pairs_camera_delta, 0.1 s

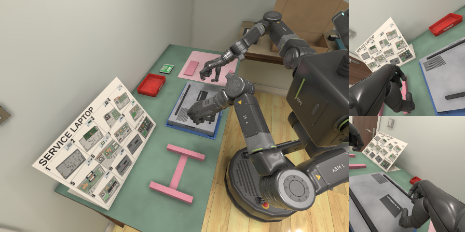R 178 -187 941, -25 83 50, -96 -15 -22, 20, tips 16 22 106, 17 70 108, 6 44 74, -10 40 66, -22 39 59. L 109 19 725, 1 65 76, 99 9 -9, 20, tips 16 -22 107, 17 -70 108, 6 -44 74, -10 -40 67, -21 -39 60. Base. Camera 697, -3 -65 -76

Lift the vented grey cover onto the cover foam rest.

R: position x=-11 y=+6 z=+14 rotation rx=-0.4 ry=+1.8 rz=+2.4 grip=-6 thumb thumb_x=+0 thumb_y=+4 thumb_z=+0 index index_x=+1 index_y=-3 index_z=+0 middle middle_x=+0 middle_y=+0 middle_z=+0 ring ring_x=+0 ring_y=+0 ring_z=+0 little little_x=+0 little_y=+0 little_z=+0 | L: position x=+12 y=-4 z=+19 rotation rx=+0.3 ry=+1.3 rz=+2.1 grip=-5 thumb thumb_x=+0 thumb_y=-3 thumb_z=+0 index index_x=+0 index_y=+2 index_z=+0 middle middle_x=+0 middle_y=+0 middle_z=+0 ring ring_x=+0 ring_y=+0 ring_z=+0 little little_x=+0 little_y=+0 little_z=+1 | base forward=+0 left=+0 turn_left=+0.0
